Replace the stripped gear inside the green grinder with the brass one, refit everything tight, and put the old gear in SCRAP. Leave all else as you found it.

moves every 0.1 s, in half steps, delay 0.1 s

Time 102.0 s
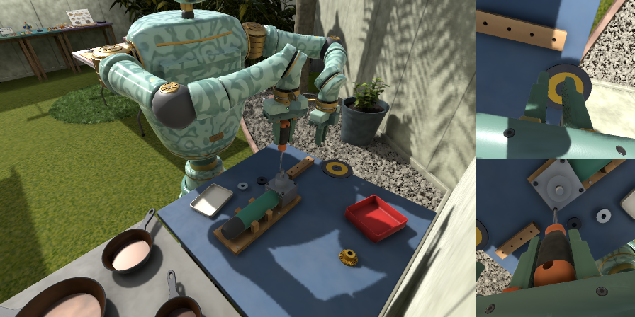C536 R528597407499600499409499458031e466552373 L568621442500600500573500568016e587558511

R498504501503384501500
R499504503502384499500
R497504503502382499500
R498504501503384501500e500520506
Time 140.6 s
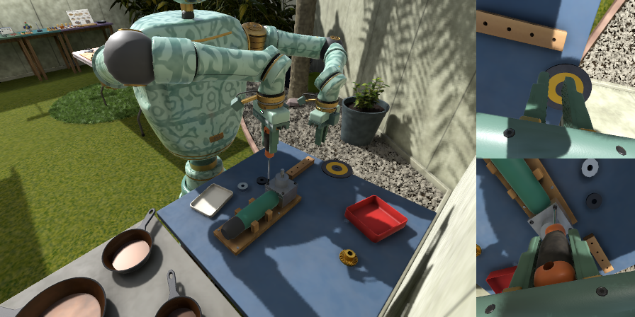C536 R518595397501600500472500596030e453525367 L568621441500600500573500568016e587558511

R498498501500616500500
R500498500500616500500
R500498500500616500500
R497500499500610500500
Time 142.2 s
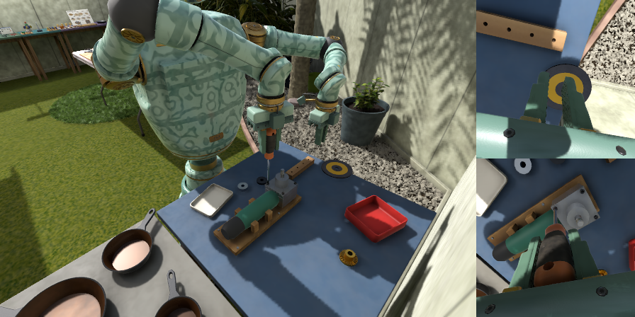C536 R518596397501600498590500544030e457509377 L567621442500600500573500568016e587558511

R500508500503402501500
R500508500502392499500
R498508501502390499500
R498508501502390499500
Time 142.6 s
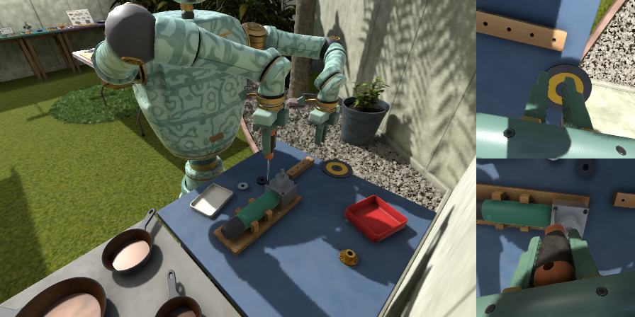C536 R518596397501600499537501593030e455517371 L567621442500600500573500568016e587558511

R500508500503392501500
R500506500503392501500
R498506501502390499500
R498506501504392499500
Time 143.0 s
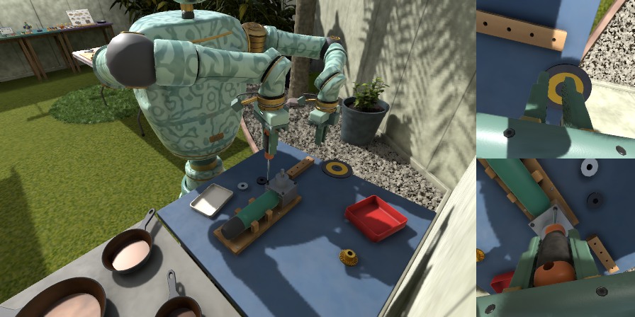C536 R518596397501600500448500586030e453529366 L568621442500600500573500568016e587558511

R499506503502390499500
R501506502502390499500
R500506500503392501500
R498506501503390501500
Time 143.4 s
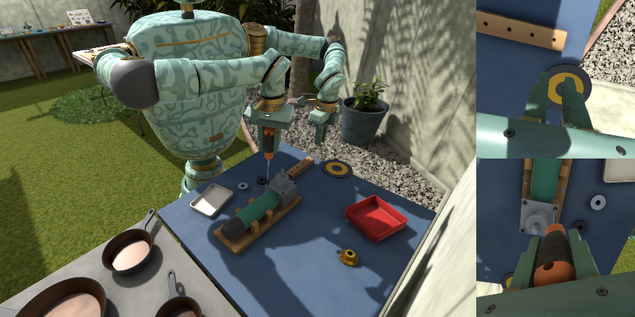C536 R518596397500600500405500530030e453535364 L567621442500600500573500568016e587558511

R498506501502390499500
R498506501502392499500
R498506501503392501500
R498506501503392501500
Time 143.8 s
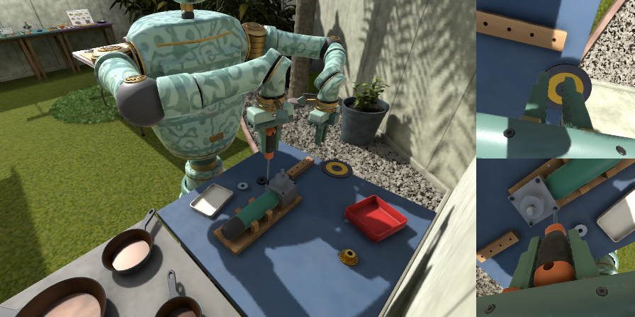C536 R518596397499600500413500450030e453544364 L567621442500600500573500568016e587558511

R498506501503392501500e501548504
R498506501503390501500
R498506501503390501500
R498504501503390501500
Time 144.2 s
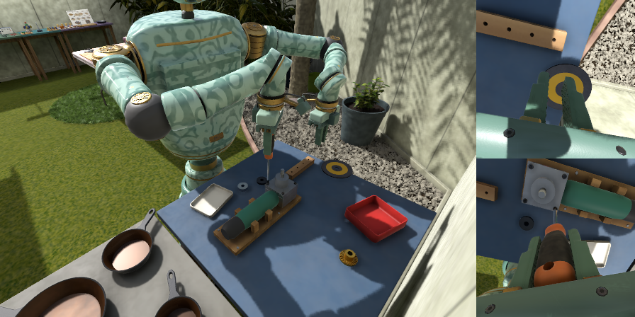C536 R517596397499600500488499401030e454554365 L567621442500600500573500568016e587558511

R498504501500392500500e504548511
R498504501500392500500
R498504501501394502500
R500504500501412502500
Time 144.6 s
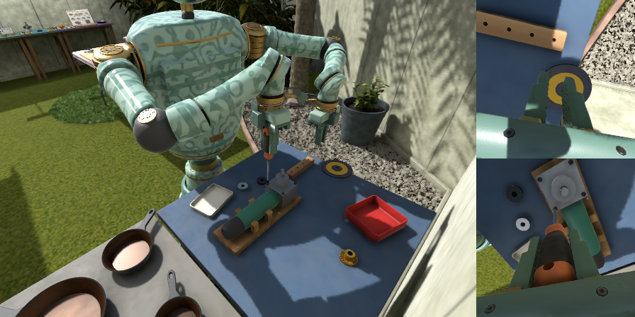C536 R517597397499600499557499418030e455561367 L567621442500600500573500568016e587558511

R500502500501434502500
R498494501502464499500
R498486501
R498486501
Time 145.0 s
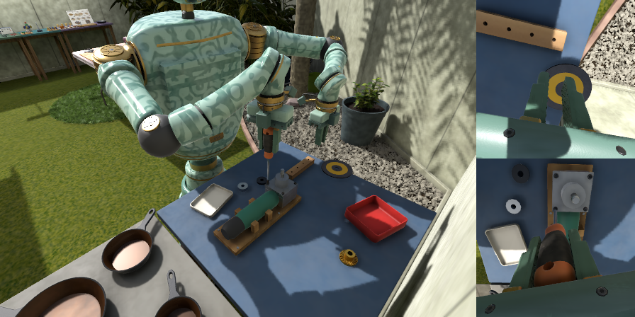C536 R517596397500600499585499447030e456565368 L568621441500600500573500568016e587558511

R500490500501504502500
R500494500501526502500e502490499
R500498500500550500500
R499500498499576498500
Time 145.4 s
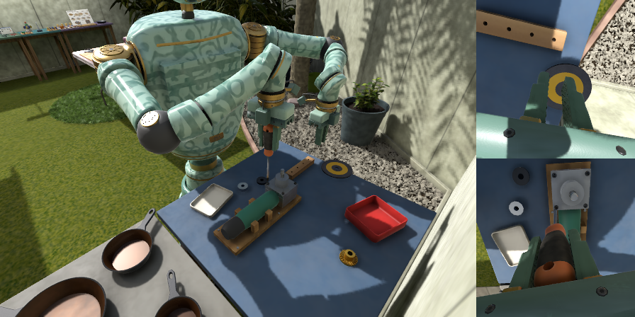C536 R517594397499600499576501436030e456563368 L568621441500600500573500568016e587558511

R500498496500598500500
R502498493500606500500
R501498491500608500500e494466489
R501500491500606500500
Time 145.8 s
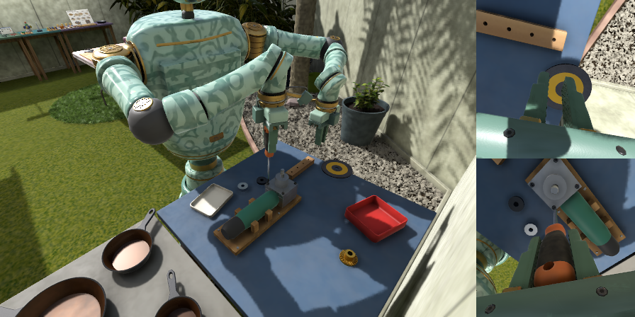C536 R518594396499600500513500401030e455555365 L568621442500600500573500568016e587558511

R503500490500606500500
R504498488500608500500
R504498488500608500500
R506500487498606501500
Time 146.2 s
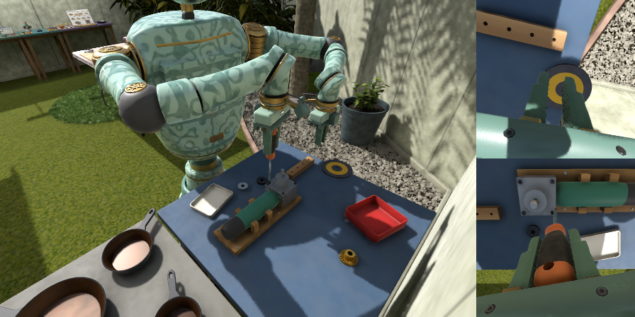C536 R519594393499600501429500430030e453545363 L567621442500600500573500568016e587558511

R507500489498608501500
R507500491500606500500
R508500488500606500500
R511500490500606500500
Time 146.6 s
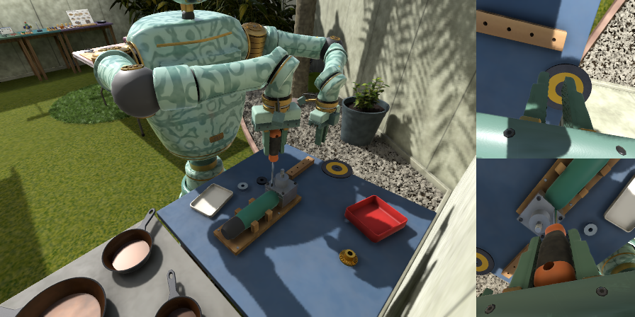C536 R520594391500600502400500495030e453539364 L568621442500600500573500568016e587558511

R511498490498608501500
R512498491498608501500
R512498493499608498500
R511500494499608498500
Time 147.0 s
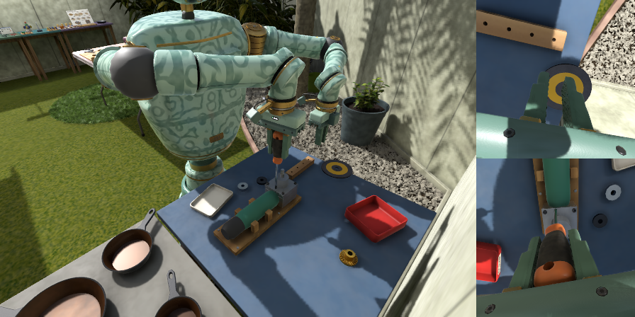C536 R523594389501600501429500570030e454531366 L568621442500600500573500568016e587558511

R511500494500608500500
R511498494500606500500
R511498496498606501500
R509500497498606501500
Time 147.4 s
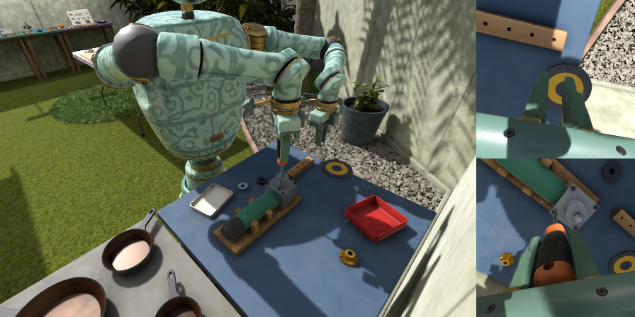C536 R526594387501600500503500600030e456524369 L568621441500600500573500568016e587558511

R508500497500606500500
R506498498500606500500
R504498499500604500500e510484515
R502498499497588499500e504496505
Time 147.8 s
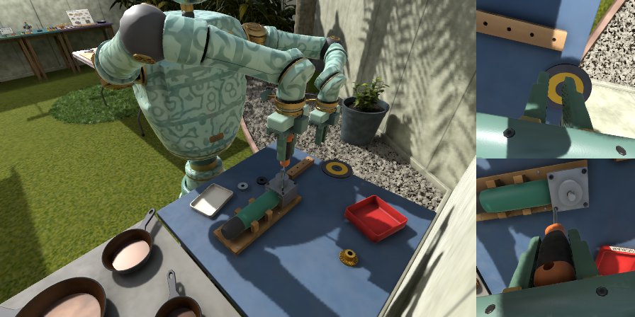C536 R528595386501600499575500566030e460517375 L567621441500600500573500568016e587558511

R501500497497564499500e500500500
R500500500500534500500
R499500503500512500500
hold
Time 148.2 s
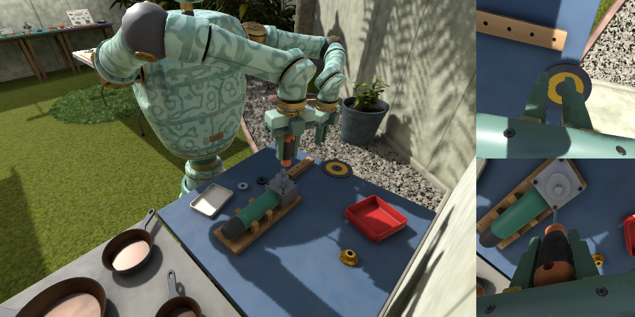C536 R528595386500600499595500531030e460517375 L568621441500600500573500568016e586558511

hold
R499502498
R499506498
R498512501
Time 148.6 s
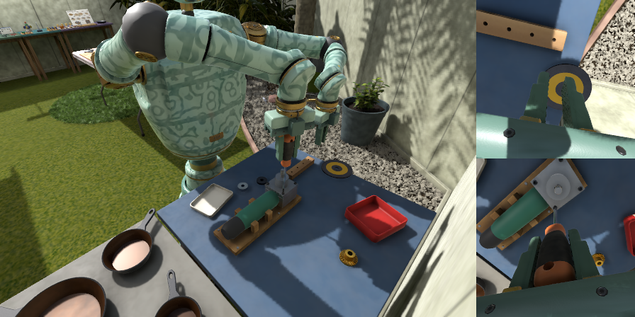C536 R528595386501600498595500531030e460517375 L567621441500600500573500568016e587558511

R498514501500496500500
R500510500500474500500
R500510500500444500500
R500510500502416499500
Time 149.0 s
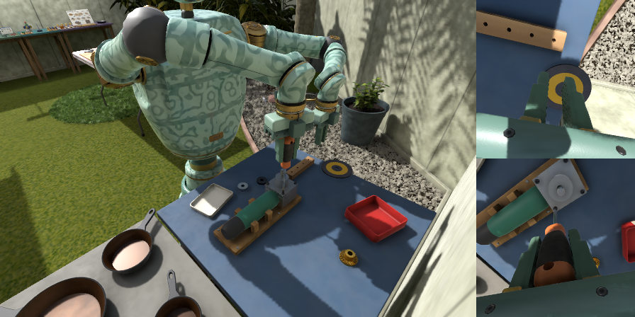C536 R528596386501600498590500544030e461518375 L567621442500600500573500568016e586558511

R500508500502394499500
R498508501502384499500
R500508500502384499500
R500508500502382499500
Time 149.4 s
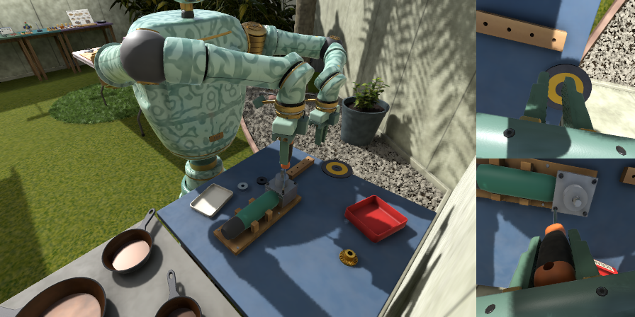C536 R528597386501600499531500595030e459526370 L567621442500600500573500568016e586558511

R500508500502384499500
R498506501502384499500
R499506503502382499500
R499506503502384499500
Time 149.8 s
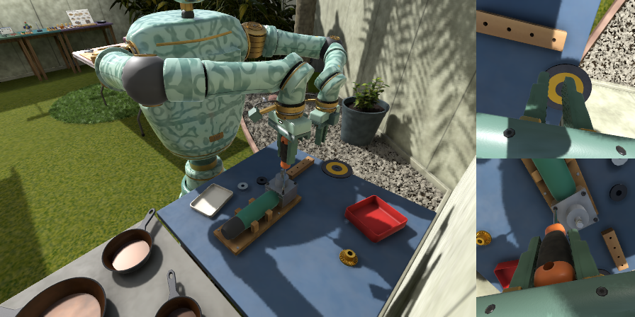C536 R528597386501600500446500584030e458535367 L567621442500600500573500568016e586558511

R498506501503384501500
R498506501503382501500
R498506501502384499500
R498506501502384499500
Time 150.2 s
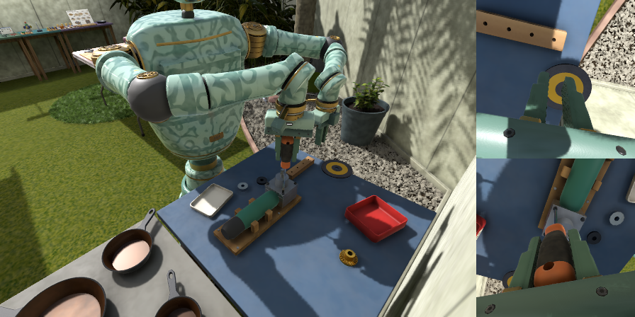C536 R528597386500600501401500511030e458543367 L568621442500600500573500568016e587558511

R498506501501384502500
R499506503501384502500
R498506501502382499500
R498506501502384499500
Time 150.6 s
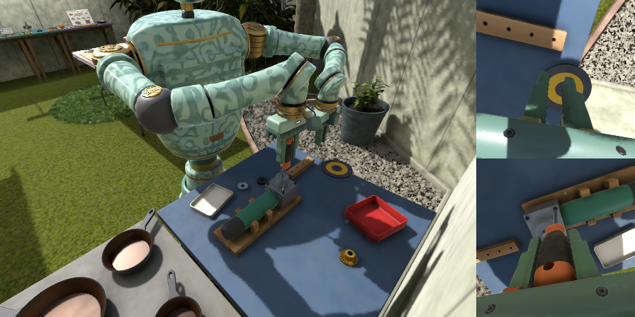C536 R528597387499600500428499430030e459551368 L568621442500600500573500568016e587558511

R498506501500384500500
R498504501501382502500
R498504501501386502500
R497504499502406499500
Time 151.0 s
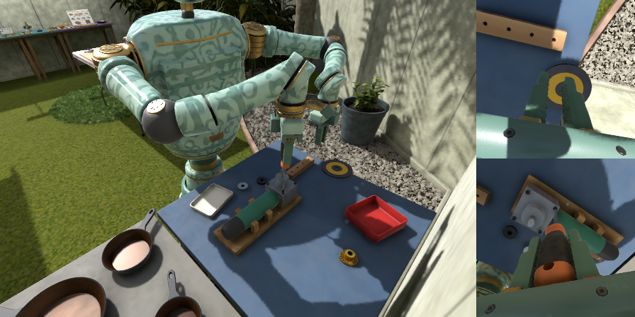C536 R527597387498600499508499400030e459558369 L568621442500600500573500568016e586558511

R497504499502430499500e503532509
R498496501500460500500
R500488500500490500500
R500486500500524500500
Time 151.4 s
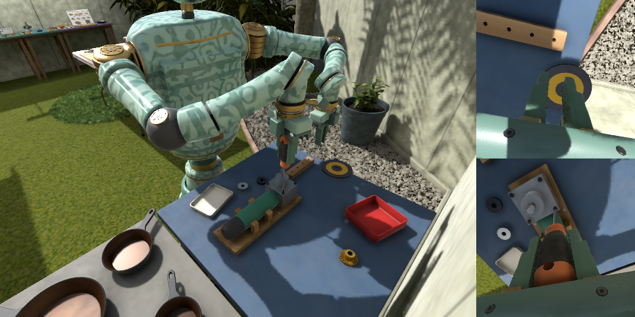C536 R527596386499600499549499413030e460563371 L568621441500600500573500568016e587558511

R498494501500554500500
R498498501500584500500
R500498500500604500500
R501498502500614500500
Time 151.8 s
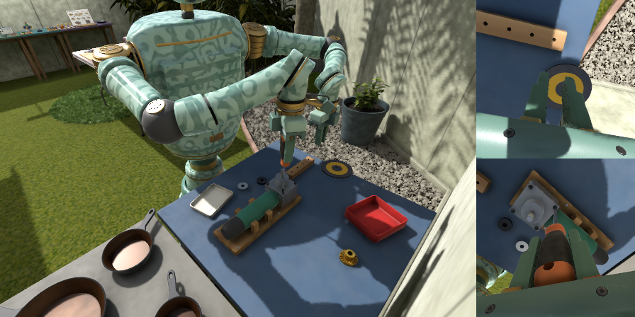C536 R527595386499600499502499400030e460558369 L568621441500600500573500568016e587558511

R499500503500614500500e493472492
R498500501499616498500
R500498500500614500500
R500498500500616500500
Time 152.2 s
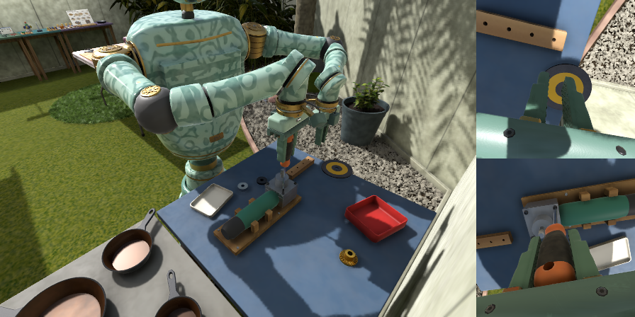C536 R527595386499600501424500435030e458550367 L567621441500600500573500568016e587558511

R501498502500614500500
R501498502500616500500
R498498501500616500500
R497498499500616500500
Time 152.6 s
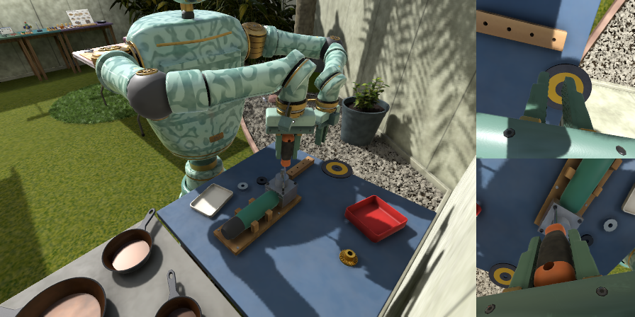C536 R528595387500600502402500518030e458542367 L568621441500600500573500568016e587558511

R500498500500614500500
R500500500498614501500
R500500500498614501500
R500498500500614500500
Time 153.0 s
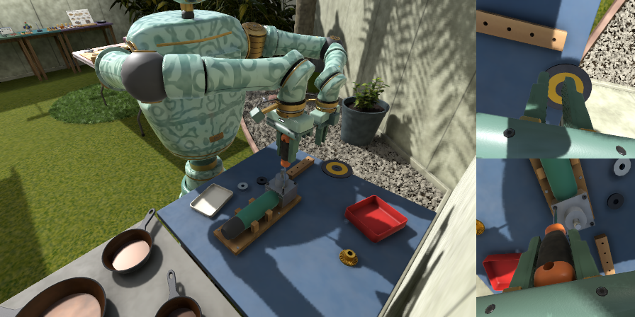C536 R528595386501600501452500588030e458534368 L568621441500600500573500568016e587558511

R500498500500616500500
R498498501500616500500
R498498501498614501500
R498498501498616501500
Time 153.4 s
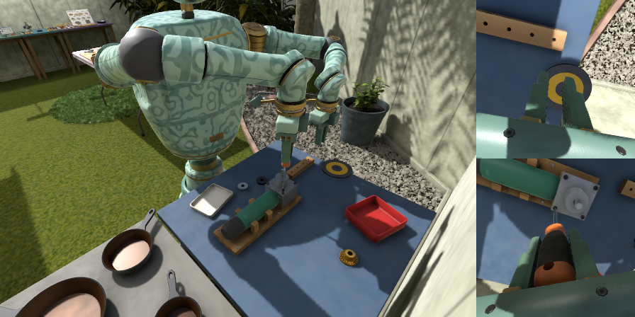C536 R528595386501600500537500593030e458525370 L568621441500600500573500568016e587558511

R500498500500612500500
R500500500499592498500
R500500500497568499500e502484510
R498498501500538500500
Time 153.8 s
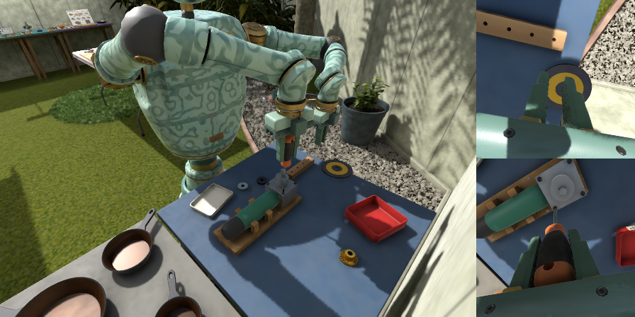C536 R528595386501600499591500541030e460518375 L568621441500600500573500568016e587558511

R498498501500512500500
hold
hold
R500500500
R500502500
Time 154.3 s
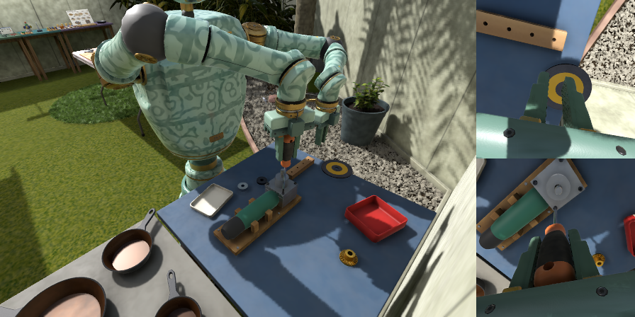C536 R528595386501600499595500531030e460517375 L568621441500600500573500568016e587558511

R500508500
R498514501500496500500
R498510501500474500500
R500508500500444500500
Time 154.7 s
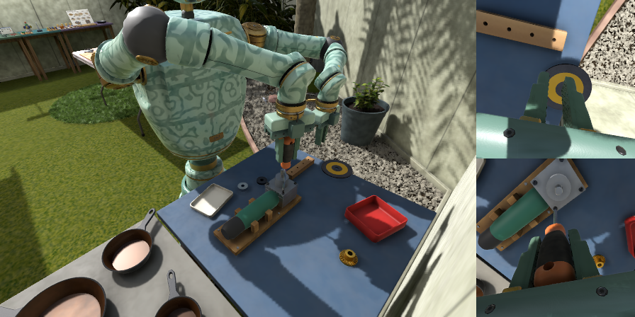C536 R528596386501600499595500532030e461518375 L567621442500600500573500568016e587558511

R500508500502416499500
R500508500502394499500
R498508501502384499500
R498508501502384499500
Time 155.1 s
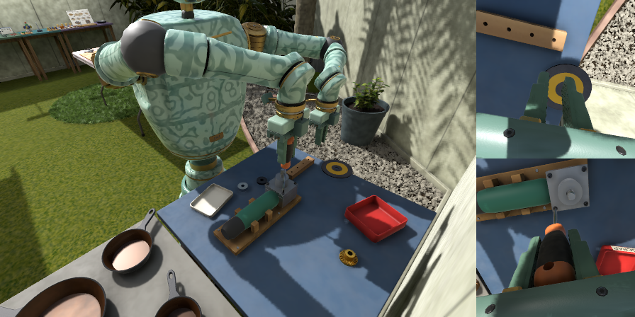C536 R528596386501600499561500580030e459524371 L567621442500600500573500568016e587558511

R501508502502382499500
R501508502502382499500
R499506503502382499500
R498506501502384499500
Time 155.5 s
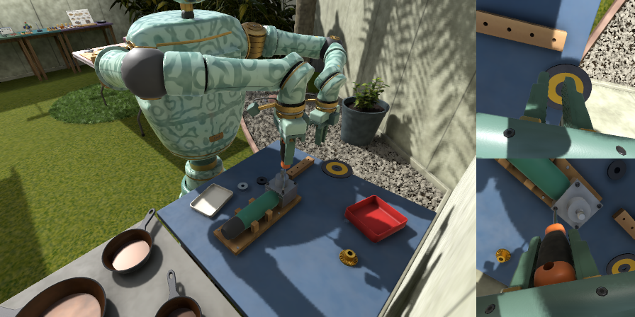C536 R528597386501600500476500597030e458533368 L567621442500600500573500568016e587558511

R498506501502382499500
R498506501502384499500
R498506501502384499500
R498506501503384501500
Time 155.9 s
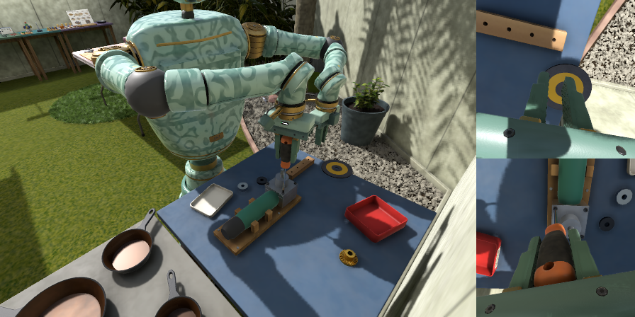C536 R528597386501600501406500534030e457544366 L567621442500600500573500568016e587558511

R499506503501382502500
R499506503500382500500
R498506501502382499500
R498506501502382499500
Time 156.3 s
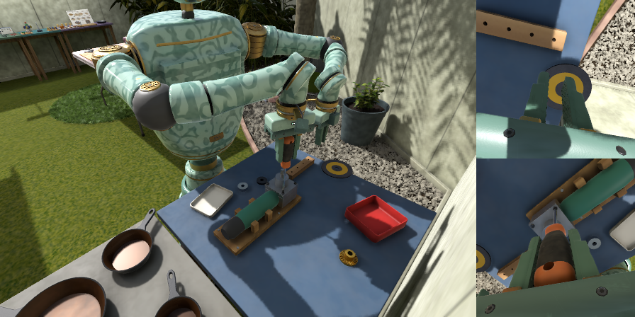C536 R528597387499600501409499458030e458549367 L568621442500600500573500568016e587558511

R498506501502384499500
R498506501500384500500
R498504501500382500500
R498504501501388502500
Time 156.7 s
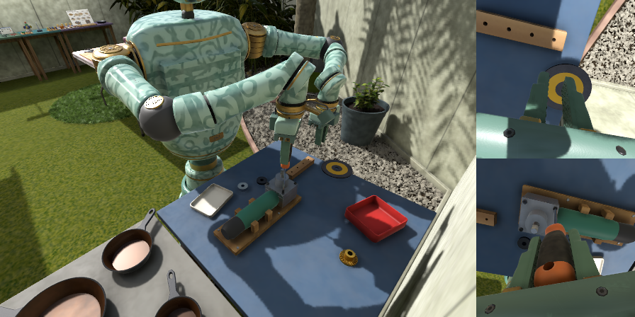C536 R527597386499600500476499403030e459556369 L568621442500600500573500568016e587558511

R497504499501406502500
R497504499500428500500e504532511
R498496501500460500500
R498488501500492500500
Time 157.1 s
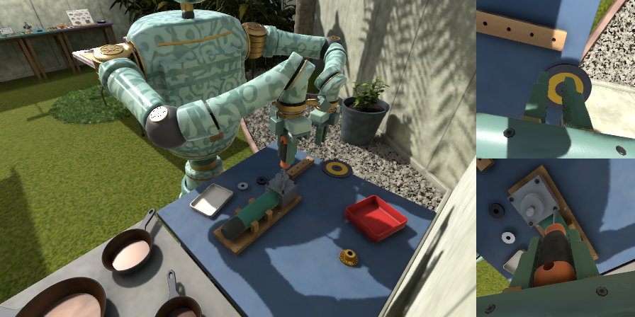C536 R527597386499600499545500411030e460563371 L568621442500600500573500568016e587558511

R498488501500524500500
R498494501500554500500
R500498500500584500500
R500498500502604499500
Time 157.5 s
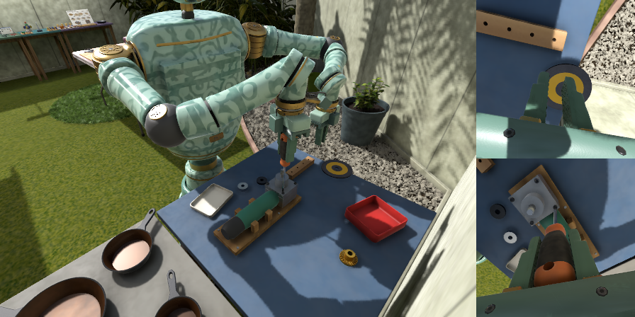C536 R527595386498600499530499405030e460560370 L567621441500600500573500568016e587558511

R501498502502612499500
R499498503500616500500e495470491
R498500501498616501500
R500500500500616500500
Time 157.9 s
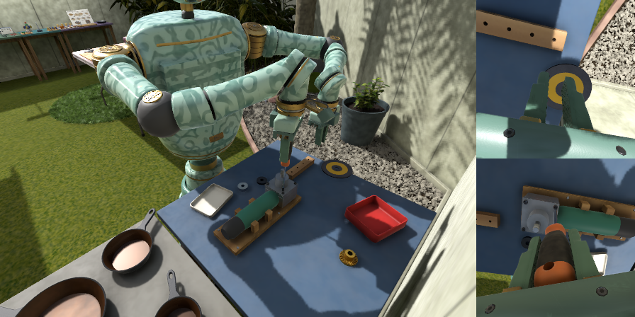C536 R527595386498600501450500414030e459552368 L567621441500600500573500568016e587558511

R500498500500614500500
R500498500500614500500
R501498502500614500500
R500498500498616501500
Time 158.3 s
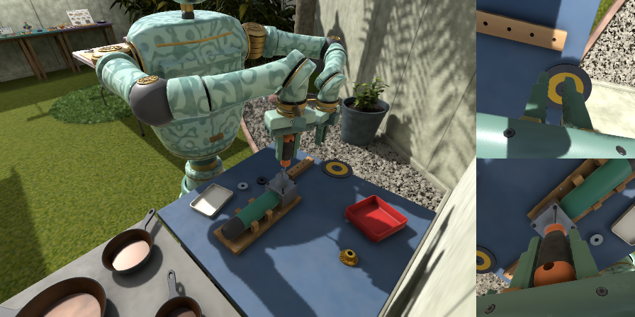C536 R528595386500600502401500485030e458544367 L567621441500600500573500568016e587558511

R498498501498614501500
R499498503500616500500
R500498500500616500500
R500500500500616500500
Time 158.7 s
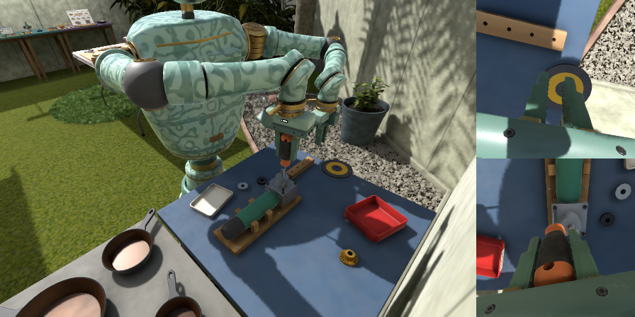C536 R528595387501600501426500567030e457536367 L568621442500600500573500568016e587558511

R500500500500614500500
R500498500498616501500
R500498500498616501500
R498498501500616500500
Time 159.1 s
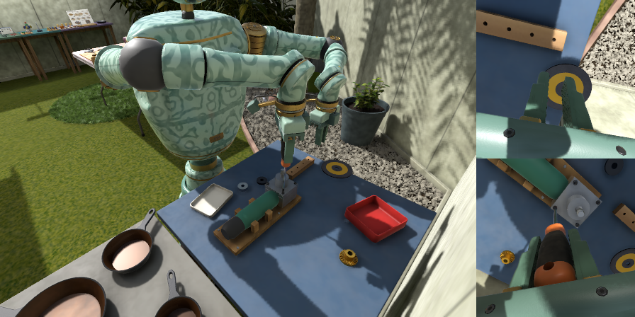C536 R528595386501600500505500600030e458528369 L567621441500600500573500568016e587558511

R497498499500614500500
R497498499498610501500
R500498500498594501500
R500498500499568498500e505488509
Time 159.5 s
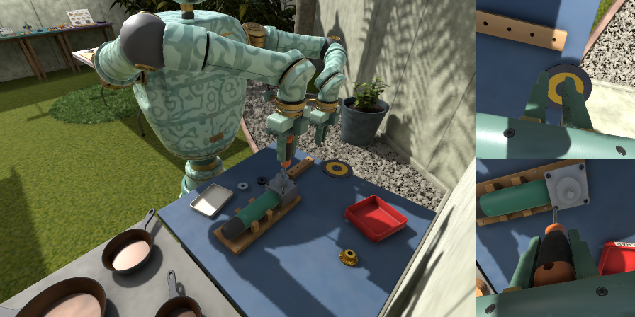C536 R528595386500600499585500553030e460518375 L567621441500600500573500568016e587558511

R500500500499538498500
hold
hold
R498498501500500500500
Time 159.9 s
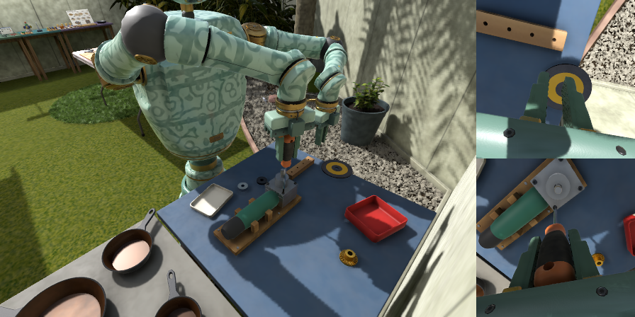C536 R528595386501600499595500531030e460518375 L567621441500600500573500568016e587558511

R498500501
R498508501
R498516501500496500500
R500512500500474500500
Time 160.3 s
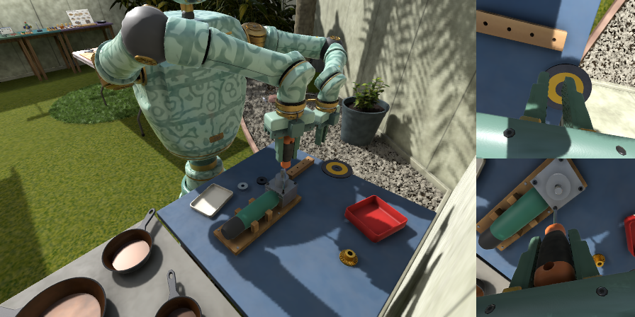C536 R528596386501600499595500531030e460518375 L567621441500600500573500568016e587558511

R500508500500444500500
R500508500500414500500
R500508500502394499500
R498508501502384499500
